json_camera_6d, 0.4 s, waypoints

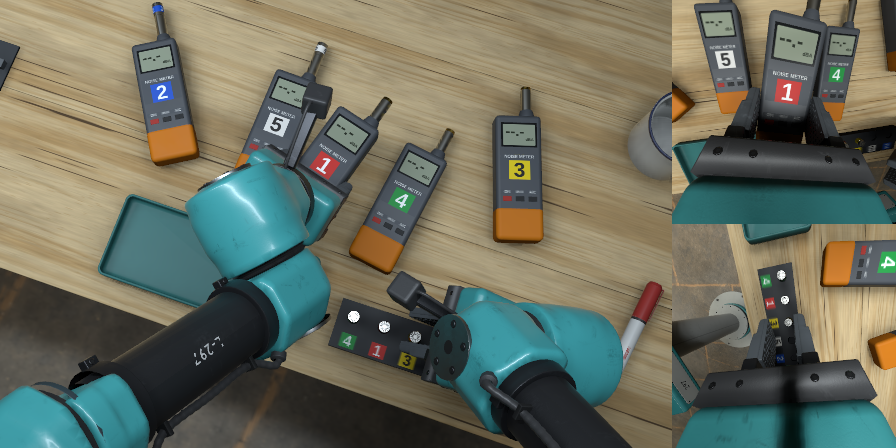R 92 114 822, -47 3 88, 31 -93 20, 25. L -25 -44 853, 27 -20 94, 82 55 -12, 55. Camera 920, 0 -21 -98
{"right": {"position": [0.092, 0.114, 0.822], "rotation": [-0.824, -0.367, -0.431, 0.310, -0.930, 0.198], "gripper": 0.025}, "left": {"position": [-0.025, -0.044, 0.853], "rotation": [0.495, -0.808, -0.319, 0.824, 0.553, -0.122], "gripper": 0.055}}

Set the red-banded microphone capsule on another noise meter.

{"right": {"position": [0.064, 0.110, 0.853], "rotation": [-0.825, -0.367, -0.431, 0.310, -0.930, 0.198], "gripper": 0.025}, "left": {"position": [-0.053, -0.006, 0.833], "rotation": [0.738, -0.548, -0.394, 0.525, 0.833, -0.173], "gripper": 0.045}}
